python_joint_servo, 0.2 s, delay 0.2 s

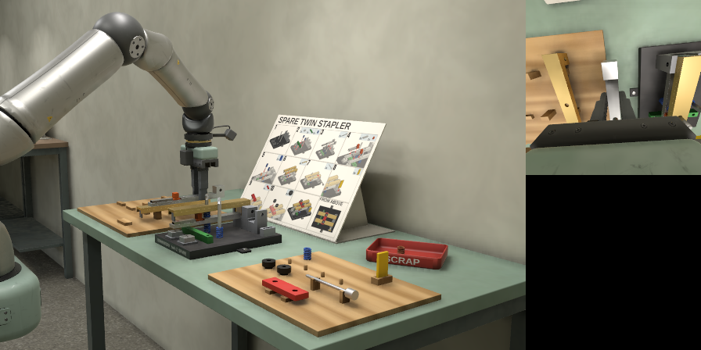R joints -10 49 26 74 -22 62 38, 616 261 85, 1 0 -100, -1 -100 0, 20. Torso joints 487. Base. Camera -118 -1070 373, 56 81 -16, 82 -57 0
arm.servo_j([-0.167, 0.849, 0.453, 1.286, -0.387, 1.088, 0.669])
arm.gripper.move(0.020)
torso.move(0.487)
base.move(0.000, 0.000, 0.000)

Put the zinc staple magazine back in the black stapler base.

arm.servo_j([0.005, 0.720, 0.491, 1.400, -0.360, 1.110, 0.548])
arm.gripper.move(0.000)
